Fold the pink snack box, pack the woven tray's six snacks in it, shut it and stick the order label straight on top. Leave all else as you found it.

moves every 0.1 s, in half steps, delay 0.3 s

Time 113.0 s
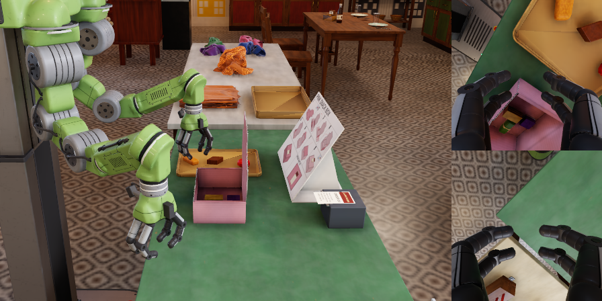C522 R463656483500600500563500578034t518475631i518525630m482525631r482475631e412618536 L466667652502600500578499562048t519532646i518468647m482468646r482532647e392628657

hold
hold
hold
L494500500
L496500502
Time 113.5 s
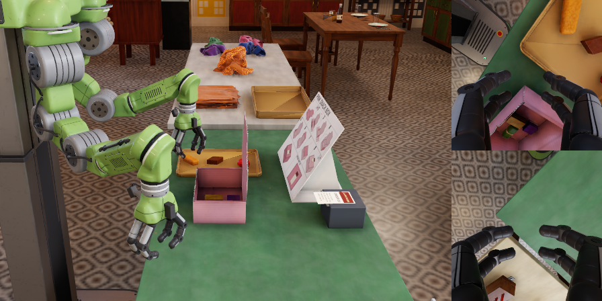C522 R463657483500600500563500578034t518475631i518525630m482525631r482475631e412618536 L465667653500600500578500563048t519532646i518468647m482468646r482532647e391627657

hold
L499500501
hold
B500501500
B500508500
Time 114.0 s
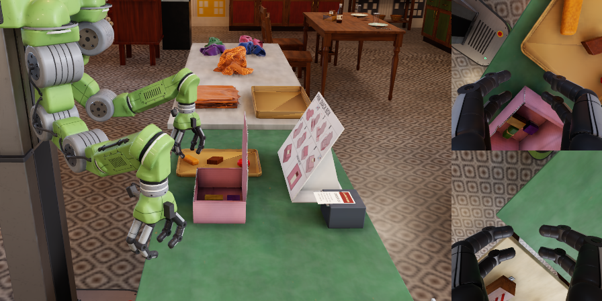C522 R463657483500600500563500578034t518475631i518525630m482525631r482475631e412618536 L464667653500600500578500563048t519532646i518468647m482468646r482532647e391627657

B500522500
B500537500
B500549500
B500556500
B500558500
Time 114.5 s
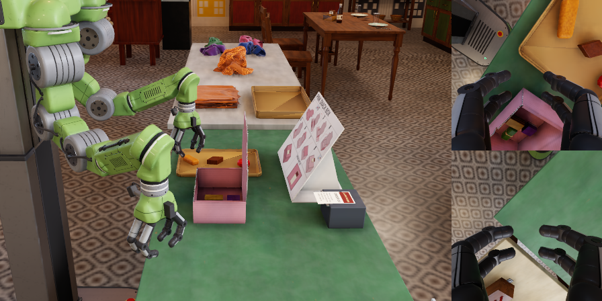C522 R463658490500600501563499578034t518475631i518525630m482525631r482475631e412618544 L464667659500600501578499562048t519532646i518468647m482468646r482532647e391627665

B500552500
B500542500
B500528500
hold
hold
